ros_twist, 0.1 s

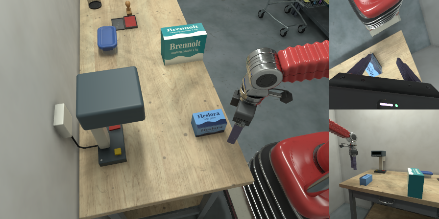R 144 436 159, 0 0 -100, -80 59 0, 95. Camera -204 751 837, 56 -12 -82, -20 -98 0

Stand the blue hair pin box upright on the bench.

twist: {linear: {x: 0.111, y: 0.045, z: -0.066}, angular: {x: 0.01, y: -0.01, z: 0.61}}
gripper: {position: 0.095}
